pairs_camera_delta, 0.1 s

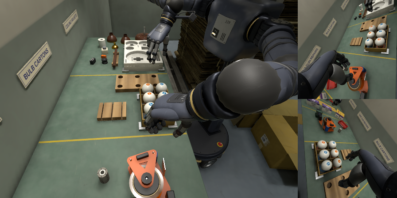R 43 -193 727, -5 74 67, -64 49 -59, 78, tips 14 0 124, 24 93 126, 6 93 126, -10 42 64, -22 40 58. L 51 73 400, -4 74 67, 77 45 -45, 27, tips 15 -26 124, 21 -68 125, 4 -68 125, -13 -68 122, -27 -71 109. Camera 574, 4 -74 -67

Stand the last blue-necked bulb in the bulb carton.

R: position x=-5 y=-17 z=-1 rotation rx=+0.3 ry=+0.1 rz=-0.1 thumb thumb_x=+0 thumb_y=+0 thumb_z=+0 index index_x=+0 index_y=+0 index_z=+0 middle middle_x=+0 middle_y=+0 middle_z=+0 ring ring_x=+0 ring_y=-1 ring_z=+1 little little_x=+1 little_y=+0 little_z=+1 | L: position x=+0 y=+1 z=+0 grip=-1 thumb thumb_x=+0 thumb_y=+0 thumb_z=+0 index index_x=+0 index_y=+0 index_z=+0 middle middle_x=+0 middle_y=+0 middle_z=+0 ring ring_x=+0 ring_y=+0 ring_z=+0 little little_x=+0 little_y=+0 little_z=+0
